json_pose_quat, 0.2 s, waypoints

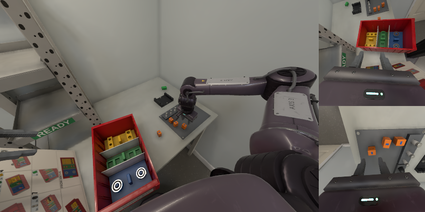R 440 -364 90, 7 -20 -98, 95 32 0, 38. L 423 258 336, 22 -60 -77, -97 -7 -23, 50. Base. Head -24 45. Camera 129 -33 644, 64 -29 -71, -41 -91 0
{"right": {"position": [0.440, -0.364, 0.090], "rotation": [0.088, 0.579, 0.808, -0.063], "gripper": 0.038}, "left": {"position": [0.423, 0.258, 0.336], "rotation": [0.143, 0.661, -0.668, 0.311], "gripper": 0.050}, "base": [0.000, 0.000, 0.000], "head": [-0.425, 0.786]}

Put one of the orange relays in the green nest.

{"right": {"position": [0.440, -0.361, 0.065], "rotation": [0.088, 0.579, 0.808, -0.064]}, "head": [-0.422, 0.786]}
